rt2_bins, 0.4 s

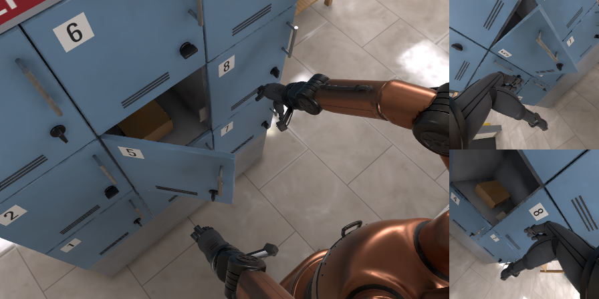R 571 -61 1148, 0 0 -100, 100 0 0, 81, tips 13 -10 103, 18 89 104, 3 90 105, -11 90 102. L 379 291 1157, 0 0 -100, -100 0 0, 81, tips 13 10 103, 18 -89 104, 3 -89 105, -11 -90 102. Camera 237 374 2059, 32 -26 -91, -64 -77 -1

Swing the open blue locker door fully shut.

0 127 128 101 128 128 128 0 128 128 128 128 128 128 128 128 128 128 128 128 128 128 101 128 128 128 0 128 128 128 128 128 128 128 128 128 128 128 128
